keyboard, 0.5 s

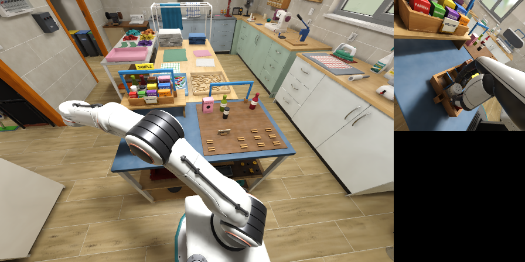R -345 587 463, 1 100 1, 82 -2 58, 41, tips 21 35 177, 33 98 178, 9 98 178, -14 58 90, -31 56 83. Base. Camera 686, 0 76 65, 100 0 0

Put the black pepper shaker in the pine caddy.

> r26 x1 ring 0 -1 3 little 0 0 1
